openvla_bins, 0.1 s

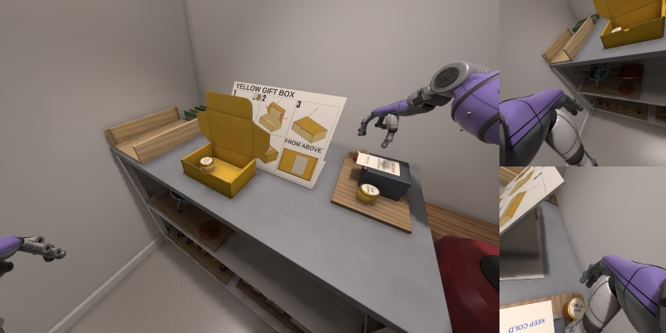R 422 -98 569, -1 79 61, -29 -59 75, 72, tips 15 3 125, 24 90 126, 7 90 126, -10 40 66. L -355 197 268, 3 85 53, 28 50 -82, 96, tips 15 12 123, 23 -106 124, 6 -106 125, -10 -40 66. Base. Head -17 38. Camera 1270, 0 -79 -62

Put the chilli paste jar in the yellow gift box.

133 123 135 128 128 128 192 128 128 128 128 128 128 128 128 128 128 128 128 128 128 128 128 128 128 255 128 128 128 128 128 128 128 128 128 128 128 128 128 128 128 128 128
